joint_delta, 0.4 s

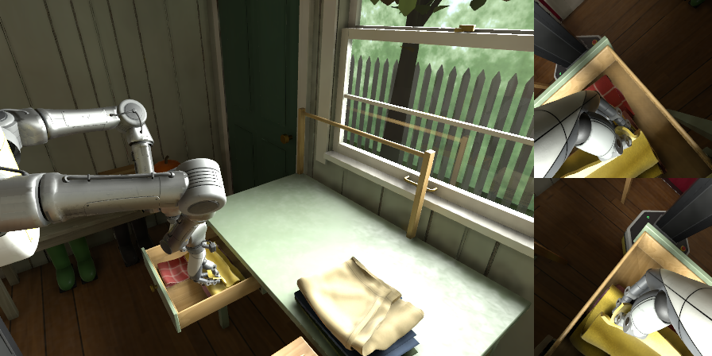R joints 82 29 -126 105 57 -41 -72, 561 -96 777, 67 3 -74, -74 -4 -67, 0, tips 19 50 132, 27 61 136, 7 60 136, -11 53 132. L joints 82 34 -127 107 55 -40 -74, 563 129 777, 66 -4 -75, 74 -4 67, 0, tips 19 -50 132, 28 -62 136, 6 -60 136, -11 -53 132. Torso joints 803. Base. Camera 264 -901 1598, 48 75 -46, 83 -55 -2

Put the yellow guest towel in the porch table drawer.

R503500501499506501496500t498490502i498501499m499503499r500508500 L504500500498507502495500t498510502i496500499m500498499r500492500
